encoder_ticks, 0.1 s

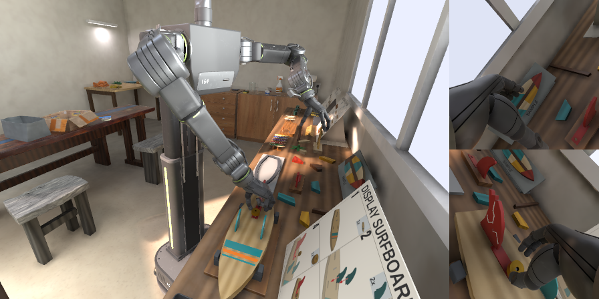R joints 86 37 -144 103 -14 -21 109, 444 -139 82, 1 2 -100, 72 69 2, 34, tips 13 16 104, 20 63 105, 5 63 106, -8 33 56, -18 33 50. L joints 94 73 -117 134 36 -60 80, 434 255 260, -1 0 -100, -100 -2 1, 81, tips 13 10 103, 18 -89 104, 3 -90 105, -11 -90 102, -24 -88 86. Torso joints 900. Base. Camera 738 -643 517, -61 69 -39, 75 66 2
3023,2464,409,3217,1894,1803,3290,34,13,16,104,20,63,105,5,63,106,-8,33,56,-18,33,50,3116,2882,714,3572,2455,1361,2954,81,13,10,103,18,-89,104,3,-90,105,-11,-90,102,-24,-88,86,900,0,0,2048

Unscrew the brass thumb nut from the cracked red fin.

2931,2463,522,3280,2138,1451,3342,34,13,16,104,20,63,105,5,63,106,-8,33,56,-18,33,49,3116,2883,713,3572,2455,1362,2953,81,13,10,103,18,-89,104,3,-90,105,-11,-90,102,-24,-88,86,900,0,0,2048
